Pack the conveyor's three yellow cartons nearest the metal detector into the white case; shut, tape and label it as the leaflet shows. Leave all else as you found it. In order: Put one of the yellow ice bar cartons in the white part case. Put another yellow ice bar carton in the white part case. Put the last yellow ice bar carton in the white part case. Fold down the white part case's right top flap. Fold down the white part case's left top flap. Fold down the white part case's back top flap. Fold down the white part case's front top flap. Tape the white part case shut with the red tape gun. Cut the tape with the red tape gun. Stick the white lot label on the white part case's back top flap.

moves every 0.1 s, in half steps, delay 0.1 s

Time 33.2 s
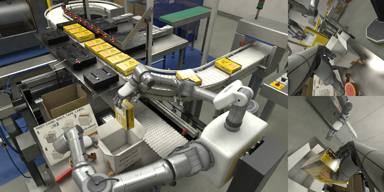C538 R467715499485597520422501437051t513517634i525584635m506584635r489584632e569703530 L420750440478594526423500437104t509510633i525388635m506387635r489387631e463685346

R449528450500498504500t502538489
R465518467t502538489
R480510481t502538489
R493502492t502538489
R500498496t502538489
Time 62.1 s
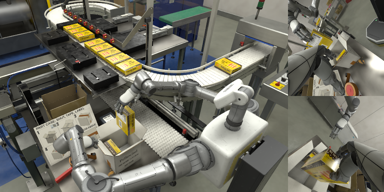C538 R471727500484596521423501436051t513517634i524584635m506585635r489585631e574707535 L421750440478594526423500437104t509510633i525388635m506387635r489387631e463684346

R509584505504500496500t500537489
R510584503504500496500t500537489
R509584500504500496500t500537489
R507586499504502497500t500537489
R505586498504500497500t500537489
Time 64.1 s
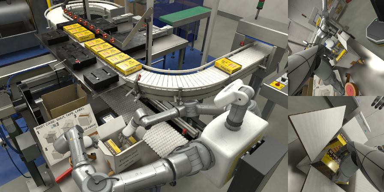C538 R474795502493595529423513437054t513515634i524586636m506586636r489585631e580741524 L421750440478594526423500437104t509510633i525388635m506387635r489387631e463684346

Rt500500499i500501500m500501500
Rt499496500i500505500m500505500r500505500
Rt499493500i500507500m500507500r500506500
Rt499493500i500505500
Ri500501500m500501500r500501500
Ri500498500m500497500r500499500
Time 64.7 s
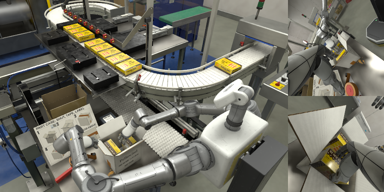C538 R473796501493595529424514437064t512513634i525593636m506593636r489592631e580741524 L421750440478594526423500437104t509510633i525388635m506387635r489387631e463684346

Ri500497500r500498500
Rr500498500
hold
hold
R504480502
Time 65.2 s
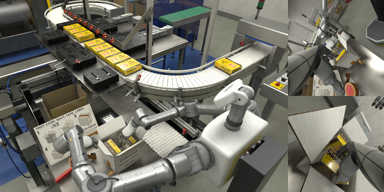C538 R473796501493595529424514437061t512513634i525590636m506590636r489590631e580741524 L421750440478594526423500437104t509510633i525388635m506387635r489387631e463684346

R502462501
R499446497500500500500t500498500
R496432496t500501500
R489404495t500503500
R485378495
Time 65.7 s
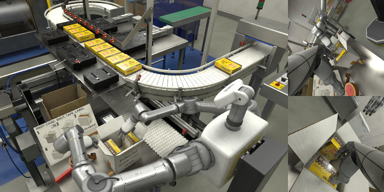C538 R472783501493595529424514437064t512509634i525590636m506590636r489590631e579736526 L421750440478594526423500437104t509510633i525388635m506387635r489387631e463684346

R482368495e464420509
R484366496t500501500e463416506
R489370504500502500500e471424503
R499378511499506502500t500498500i500502500m500502500r500502500e481432506
R512388524498512504500t499495500i500505500m500505500r500506500e498440517
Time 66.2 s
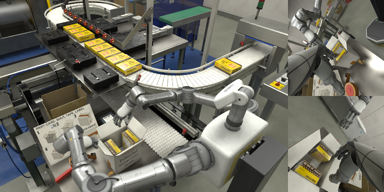C538 R468748501493595529423513438062t512512634i525590636m506590636r489590631e571716529 L421750440478594526423500437104t509510633i525388635m506387635r489387631e463684346

R530400538500516504500t499491500i500509500m500509500r500509500
R546412555499522506500t498490500i500510500m500510500r500511500
R560420568499528506500t498489500i500511500m500511500r500511500
R572430579500532509500t498489500i500511500m500511500r500510500
R580434585500534509500t498490499i500510499m500511499r500509500
